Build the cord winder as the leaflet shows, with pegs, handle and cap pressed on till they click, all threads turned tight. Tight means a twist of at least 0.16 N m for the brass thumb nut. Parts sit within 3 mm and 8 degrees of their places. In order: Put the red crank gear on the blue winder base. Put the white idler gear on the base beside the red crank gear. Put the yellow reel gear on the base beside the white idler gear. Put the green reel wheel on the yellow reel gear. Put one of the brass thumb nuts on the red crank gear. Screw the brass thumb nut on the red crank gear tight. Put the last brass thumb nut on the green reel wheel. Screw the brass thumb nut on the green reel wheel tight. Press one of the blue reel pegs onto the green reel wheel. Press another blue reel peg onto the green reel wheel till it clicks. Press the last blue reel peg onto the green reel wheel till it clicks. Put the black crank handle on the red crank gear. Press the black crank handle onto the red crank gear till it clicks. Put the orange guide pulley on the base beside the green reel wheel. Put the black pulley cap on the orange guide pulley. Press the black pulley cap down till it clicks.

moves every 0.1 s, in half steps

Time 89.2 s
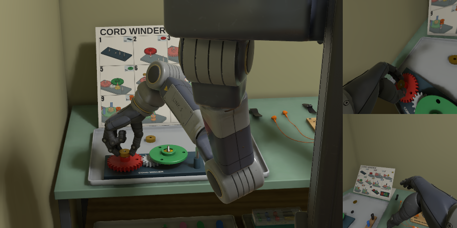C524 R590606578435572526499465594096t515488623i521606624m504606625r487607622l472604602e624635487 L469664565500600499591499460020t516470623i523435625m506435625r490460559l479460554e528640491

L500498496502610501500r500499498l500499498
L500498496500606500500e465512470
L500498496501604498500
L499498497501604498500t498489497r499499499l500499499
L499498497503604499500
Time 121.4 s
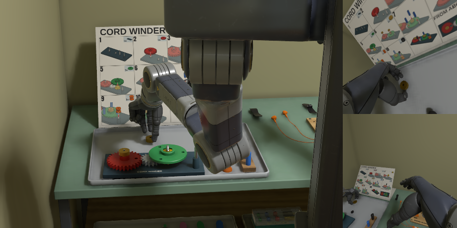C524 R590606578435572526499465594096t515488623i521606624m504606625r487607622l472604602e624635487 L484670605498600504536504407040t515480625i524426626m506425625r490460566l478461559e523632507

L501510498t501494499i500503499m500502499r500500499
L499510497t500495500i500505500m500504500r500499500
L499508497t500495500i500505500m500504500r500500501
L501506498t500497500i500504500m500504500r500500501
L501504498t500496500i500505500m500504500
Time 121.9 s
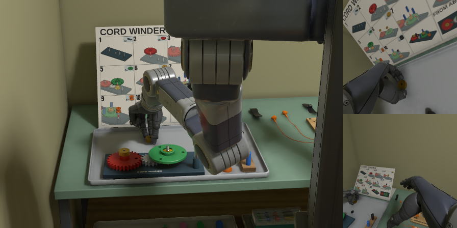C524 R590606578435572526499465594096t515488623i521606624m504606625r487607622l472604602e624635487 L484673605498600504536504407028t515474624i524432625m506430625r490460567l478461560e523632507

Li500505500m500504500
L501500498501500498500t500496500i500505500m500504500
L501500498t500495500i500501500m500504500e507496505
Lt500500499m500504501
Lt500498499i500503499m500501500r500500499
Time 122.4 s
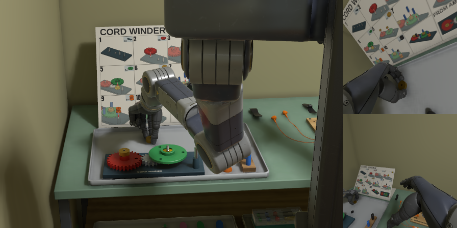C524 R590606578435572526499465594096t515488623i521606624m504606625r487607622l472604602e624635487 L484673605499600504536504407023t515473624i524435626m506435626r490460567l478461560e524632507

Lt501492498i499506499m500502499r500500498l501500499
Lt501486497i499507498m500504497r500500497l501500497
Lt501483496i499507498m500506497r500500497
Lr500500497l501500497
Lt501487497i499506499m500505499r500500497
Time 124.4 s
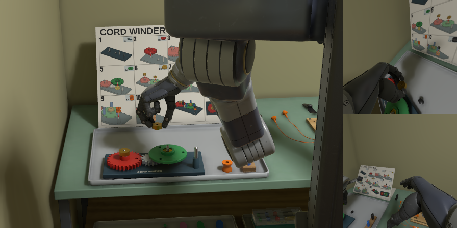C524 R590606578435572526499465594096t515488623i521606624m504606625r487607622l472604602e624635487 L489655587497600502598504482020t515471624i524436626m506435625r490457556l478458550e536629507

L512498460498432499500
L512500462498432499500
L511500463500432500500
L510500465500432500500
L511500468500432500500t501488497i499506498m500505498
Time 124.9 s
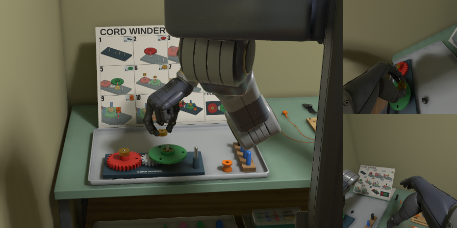C524 R590606578435572526499465594096t515488623i521606624m504606625r487607622l472604602e624635487 L492655578496600500589503545020t515471624i524436626m506435625r490457556l478458550e539622514

L508500471500432500500t501490497e505456541
L507500473500434500500t501491498i499505499m500504499e511448541
L510500472501444498500e517452533
L510502470501456498500e518464520
L510506470500476500500e520484504
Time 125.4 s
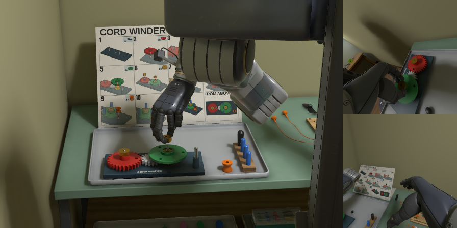C524 R590606578435572526499465594096t515488623i521606624m504606625r487607622l472604602e624635486 L495656570497600499556503583021t515472624i524436626m506435625r490457556l478458550e543612522

L506508474e518500492
L502506484e511500494
L501502492e506494500
hold
L501498498
hold
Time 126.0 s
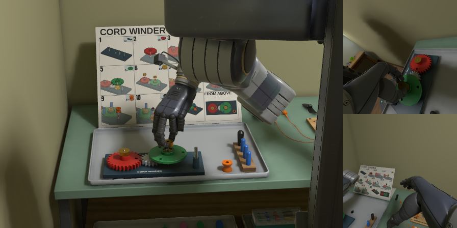C524 R590606578435572526499465594096t515488623i521606624m504606625r487607622l472604602e624635486 L496657567497600498555503583021t515472624i524436626m506435625r490457556l478458550e547611521

hold
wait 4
L500500500501500503500
L500502500502500505500e506496500
L501504498502500505500e510492502
L501506498e506492502
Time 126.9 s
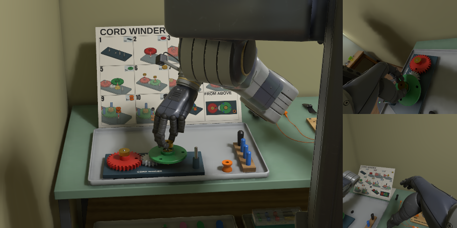C524 R590606578435572526499465594096t515488623i521606624m504606625r487607622l472604602e624635487 L496658568494600500555504584021t515472624i524436626m506435625r490457556l478458550e548611521

L501510498e499496502
L499510497
hold
Lt500489497i499506498m500505498
Lt500488497
Lt500486497i499507498m500506498
L501500498500504500500t500490498i500505499m500504499
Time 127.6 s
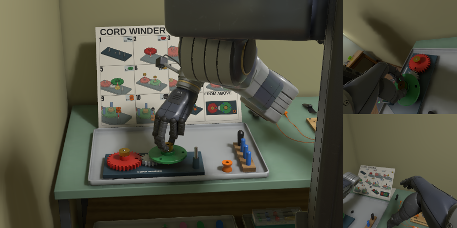C524 R590606578435572526499465594096t515488623i521606624m504606625r487607622l472604602e624635486 L495660568494600500555504584021t515472624i524437626m506435625r490457556l478458550e548610520

L502500496500518500500t500489497i499505498
L500500496500542500500t500488497i499506498m500505498
L500502496500576500500t500487496i499507498m500506498
L500502496500604500500m500505498e529570404
L500500496500616500500
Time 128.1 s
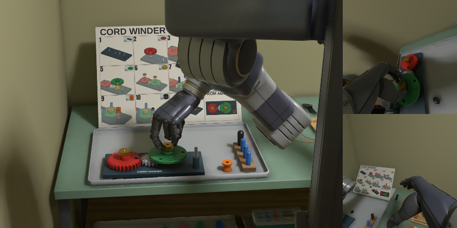C524 R590606578435572526499465594096t515488623i521606624m504606625r487607622l472604602e624635486 L496660568495600503590503544020t515472624i524437625m506436625r490457556l478458550e554621506

L499500497500618500500
L498502499500618500500
L496502498502618501500
L496500498502620501500
L498500499500618500500
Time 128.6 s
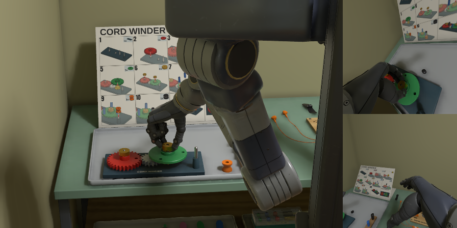C524 R590606577435572526499465594096t515488623i521606624m504606625r487607622l472604602e624635487 L496660568500600506580503440020t516472624i524437625m506436624r490457556l478458550e542639480

L498500499500610500500
L498500499503602499500
L498500499503600499500
L498500499503598499500e489486569
L500500500501602498500
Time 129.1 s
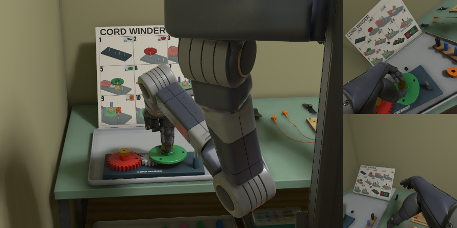C524 R590606578435572526499465594096t515488623i521606624m504606625r487607622l472604602e624635487 L496660568505600503496503400020t516472624i524437625m506436624r490457556l478458550e532641485

L500500500501610498500
L498500499501604498500t499492498i499504499m500503499
L498498499503578499500t500499500i500501500m500501500
L498498499502542501500t500501500i500499500m500499500
L499498497501500509500t500502500i500497500m500497500
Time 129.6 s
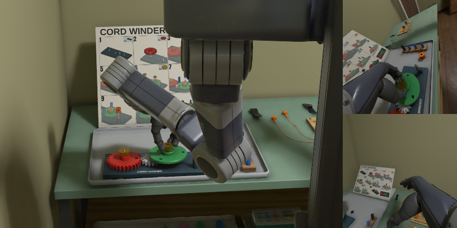C524 R590606578435572526499465594096t515488623i521606624m504606625r487607622l472604602e624635487 L495660568505600499428503431022t516473624i524436626m506436624r490457556l478458550e523634504

L502500496499458513500t500503500i500496500m500496500e531516463
L502500494499418508500t500503500m500496500
L502498494499396502500m500498500
L502498496502392501500t499501500i500497500r500501502l500501501
L503498499502396501500i499498500m500499501r500502506l501502505e523514429
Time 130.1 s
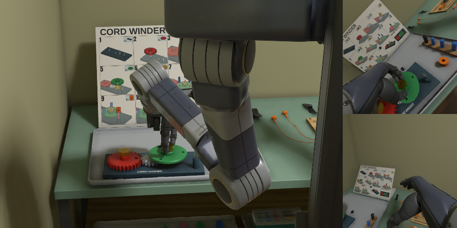C524 R590606578435572526499465594096t515488623i521606624m504606625r487607622l472604602e624635487 L496660567500600499492499400030t516476624i525431626m506431624r490457556l478459551e531641485

L502498501500398500500
L504498502500398500500r500501503
L504500502500392500500r500500502l500500502
L504500500500386500500r500500503
L504500500500384500500l500500502
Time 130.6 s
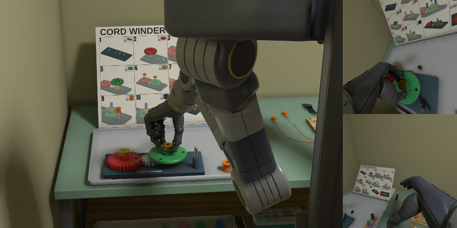C524 R590606578435572526499465594096t515488623i521606624m504606625r487607622l472604602e624635487 L496660567500600499573499431031t515476624i524430626m506430625r490459562l478460556e542638483

L504500500500382500500r500500502
L502498501498380499500r500500502l500500502
L500498500498382499500t500498500i500503500m500502500r500501502l501501502
L497498501499382502500t500495500i500507500m500505500e508418612
L497498501499384502500t500495500m500505500
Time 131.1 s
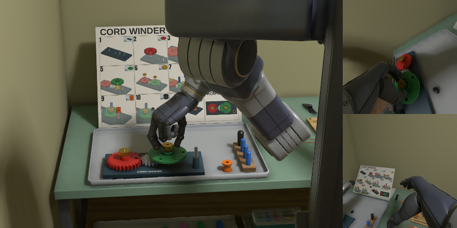C524 R590606578435572526499465594096t515488623i521606624m504606625r487607622l472604602e624635486 L496661568500600500590500544027t515474624i524433626m506432625r490460566l479461559e552621508

L500494500500406500500t500495500m500505500
L499496497500438500500t500498499i500503499m500502499
L501498498500478500500t501494498i499505498m500504498r500500498l500499498
L503498497501516498500t502489497i499506498m500506497r500500497l501500497
L503498497501558498500r500500497l501500497
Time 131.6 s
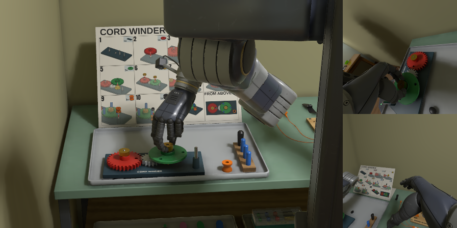C524 R590606578435572526499465594096t515488623i521606624m504606625r487607622l472604602e624635486 L496660568500600500561500579021t515471624i524435626m506434626r490460565l479461558e548613519

L502498496500594500500t501489497i499507498m500507498r500500497l501500497e532558422
L502498496500614500500t499489497i499508498m500506498r500500497
L502498496500618500500r500500497l500500498
L502498496502618501500r500500497l500500498
L500498496502618501500
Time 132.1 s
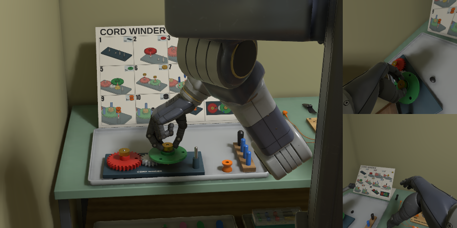C524 R590606578435572526499465594096t515488623i521606624m504606625r487607622l472604602e624635487 L496661568500600500599500488020t516470624i524436626m506435625r490460560l479461554e550631494

L500498496500618500500r500499497l500499498
L500498496500618500500
L497498497501614498500
L497498497501610498500r499499499l500499499
L497498497501606498500e473502523
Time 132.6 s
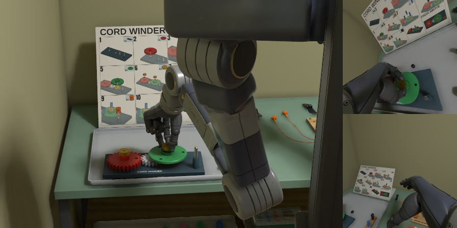C524 R590606578435572526499465594096t515488623i521606624m504606625r487607622l472604602e624635487 L496660567500600499536499407020t516471624i524436626m506435625r490459557l479460552e535641480

L497498497501604498500
L497498497501604498500t499489497r500498499l500499500
L496498498501610498500
L496498498502606496500t499493498i499505499m500504499r500499500e462466592
L496496498502580496500t500498500i500501500m500501500r500501500l500501500
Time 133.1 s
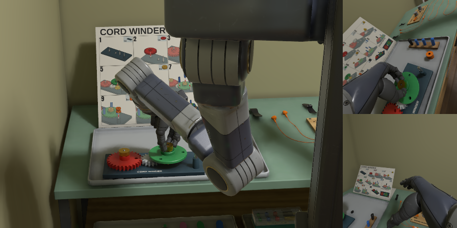C524 R590606578435572526499465594096t515488623i521606624m504606625r487607622l472604602e624635487 L496661567499600500442499419020t516471624i524436626m506435625r490457556l478458551e527637498

L496496498501548498500t500501500i500499500m500499500
L498496499500522500500t500502500i500498500m500497500r500501500
L499498497t499503500i500497500m500496500
Lt500504500i500497500m500496500
Lt500502500m500498500
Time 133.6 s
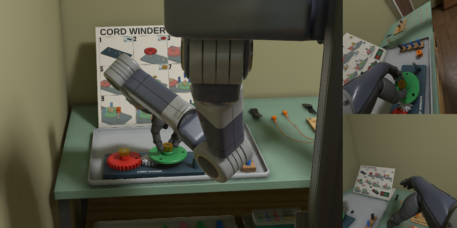C524 R590606578435572526499465594096t515488623i521606624m504606625r487607622l472604602e624635486 L495660567499600500425500434028t516474624i525432626m506430626r490458556l478459551e524634503

Lt500501500i500497500r500501502l501500501
L501498498501494498500t499501500i499498499l501501505
L501498498500478500500i499499499r500501506l500500504
L502498496500456500500t499501500r500501504l500501503
L503500497500422500500l500500502
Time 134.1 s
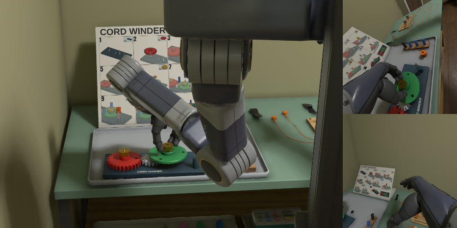C524 R590606578435572526499465594096t515488623i521606624m504606625r487607622l472604602e624635486 L495660567500600500438500422031t515476624i524429625m506430625r490460562l478460555e526636500

L503500497500396500500r500500502e543528418
L503498497500392500500r500500502l501500502
L503498497500396500500r500500502
L503498499500396500500r500500502l500500502
L500498500500394500500r500500502l500500502e536494482
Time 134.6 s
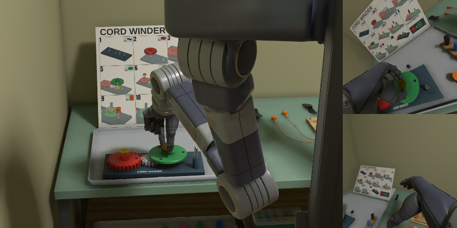C524 R590606578435572526499465594096t515488623i521606624m504606625r487607622l472604602e624635487 L496660567500600499529499404031t515476624i524429625m506430625r490460564l479460558e534642480

L502498501500388500500
L504500500500384500500
L504500500499382502500
L502500501497382501500
L502498501498382499500
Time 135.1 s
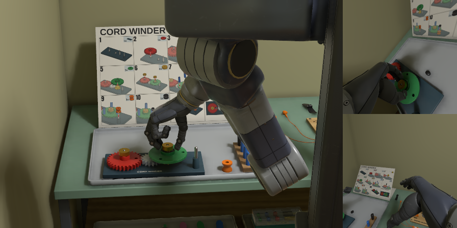C524 R590606578435572526499465594096t515488623i521606624m504606625r487607622l472604602e624635487 L496661568500600500598500480032t515476624i524429625m506430625r490460566l478460559e550632492

L500498500500382500500t500499500i500501500m500502500
L498498499499382502500t500495500i500504500m500505500
L497496501500382500500m500505500
L497496501500404500500t500496500i500504500m500505500
L498496499500436500500t500497500i500504500m500501499e474452558
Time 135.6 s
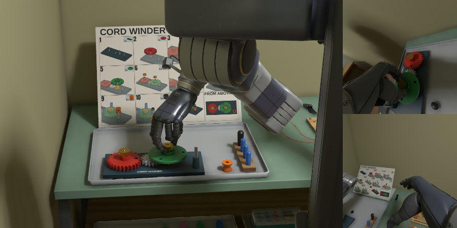C524 R590606578435572526499465594096t515488623i521606624m504606625r487607622l472604602e624635486 L496660568500600500566500575024t515472624i524433625m506433626r490460566l478460559e549613518

L501498498500478500500t500499500i500501500m500503499
L502498496500518500500t501493498i499501499m500505498r500499498l501500499
L502498496500560500500t501492498i499502499m500506498r500500497l501500497
L502500496501596498500t501491498i499504499m500506498r500500497
L502500496501614498500r500500497l501500497e524572400
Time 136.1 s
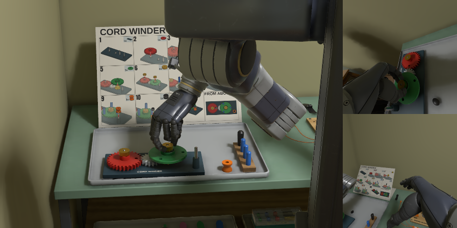C524 R590606578435572526499465594096t515488623i521606624m504606625r487607622l472604602e624635487 L496661568501600500585500552021t516470624i523434625m506434625r490460563l479460557e552619511

L502498496500618500500t499492498r500500497
L500500496500618500500t499491497i500505499m500506498r500500497l500500498
L500500496500618500500t498490497m500507498r500500497l500500498
L499498497500616500500t498489497i500506499l500500498
L499500497500616500500i499505499r500499498l500499498
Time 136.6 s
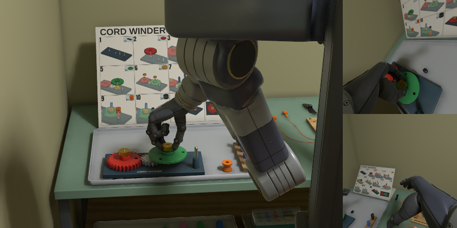C524 R590606578435572526499465594096t515488623i521606624m504606625r487607622l472604602e624635487 L496660568500600499585499447020t516470624i524435625m506435626r491460559l479460554e545637485

L499500497500614500500l500499498
L497498497501610498500r499499498
L497500497501608498500
L497500497501608498500r499499499l500499499e480492552
L497500497501608498500
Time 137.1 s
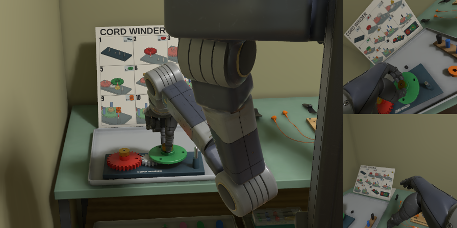C524 R590606578435572526499465594096t515488623i521606624m504606625r487607622l472604602e624635487 L496660567499600499498499400020t516470624i523435625m506435626r490459557l478459552e533641485

L498500499501612498500
L496498498501606498500t499493498i500503499m500504498
L496498498499578497500t500499500i500501500m500501500
L498498499498540499500t500501500i500499500m500499500
L499498497498498499500t499502500i500497500m500497500e505494509
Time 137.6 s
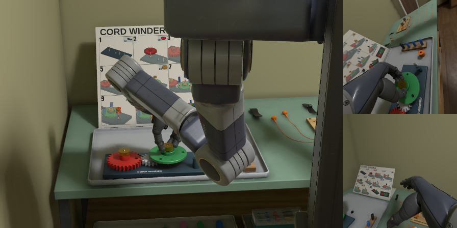C524 R590606578435572526499465594096t515488623i521606624m504606625r487607622l472604602e624635487 L495661568499600500428500430022t517472624i524434625m506434626r490459556l478458551e525635502

L500498496500458500500t499503500i500496500m500496500
L502500496500418500500t500503500m500496500
L503500497498394499500t500503500m500497500r500500501l500501501
L503498497500390500500r500502503l500502504e533522416
L503498499502392501500t499502500r500501506l500501504
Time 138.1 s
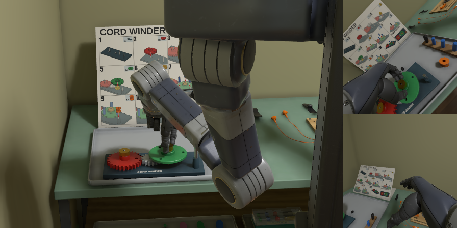C524 R590606578435572526499465594096t515488623i521606624m504606625r487607622l472604602e624635487 L496661567500600499494499400031t516476624i524430625m506429626r490459558l478459553e533640486

L503498499500392500500
L502498501500392500500r500500503l501502503
L502500501500388500500r500500502l501502503e560478518
L503500499500384500500r500500502l501501503
L504500500500382500500r500500502
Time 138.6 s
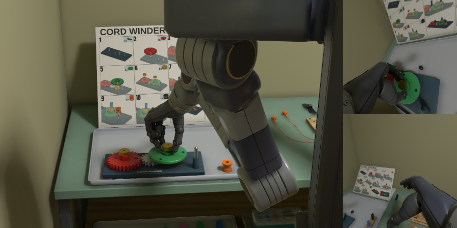C524 R590606578435572526499465594096t515488623i521606624m504606625r487607622l472604602e624635487 L496661567501600500583500444032t515477624i524430625m506429626r490460564l478462558e545637484

L504500502497382501500r500500502
L502498501497382501500m500501500r500500502l500500501
L500496500498382499500t500497500i500503500m500504500
L499496502500382500500t500495500i500505500m500506500
L497496501500384500500t500495500m500506500
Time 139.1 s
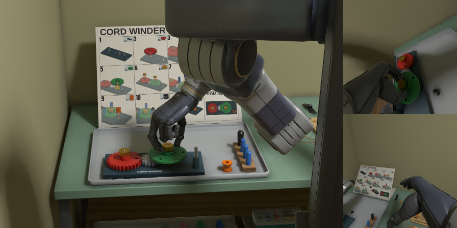C524 R590606578435572526499465594096t515488623i521606624m504606625r487607622l472604602e624635487 L496661568500600500587500549027t515474624i524432625m506432626r490460566l478461559e553619510

L498496499500410500500t500496500i499500500m500501499
L501498498500444500500t500498499i499501499m500503498e476458548
L501498498500488500500t501494498i499503499m500505498r500499498l501499498
L501498498500526500500t501491498i500506499m500506498r500500497
L502498496500568500500t501494499i500504500m500505499r500500497l501499497
